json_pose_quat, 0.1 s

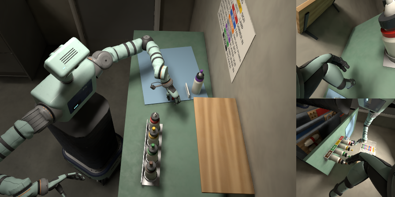R 406 -377 248, 84 9 -53, -11 99 0, 81, tips 13 -10 103, 18 89 104, 3 90 105. L 516 299 143, 1 -1 -100, -100 9 -1, 32, tips 13 -17 104, 20 -61 105, 5 -61 105. Base. Camera 792 -420 1306, -29 47 -83, 85 53 0
{"right": {"position": [0.406, -0.377, 0.248], "rotation": [0.485, -0.046, 0.873, 0.026], "gripper": 0.081, "thumb": [0.013, -0.010, 0.103], "index": [0.018, 0.089, 0.104], "middle": [0.003, 0.090, 0.105]}, "left": {"position": [0.516, 0.299, 0.143], "rotation": [0.002, -0.673, 0.740, -0.006], "gripper": 0.032, "thumb": [0.013, -0.017, 0.104], "index": [0.020, -0.061, 0.105], "middle": [0.005, -0.061, 0.105]}, "base": [0.000, 0.000, 0.000]}

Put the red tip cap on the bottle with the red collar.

{"right": {"position": [0.406, -0.377, 0.247], "rotation": [0.484, -0.046, 0.873, 0.025]}, "left": {"position": [0.502, 0.340, 0.110], "rotation": [0.002, -0.668, 0.744, -0.005]}}
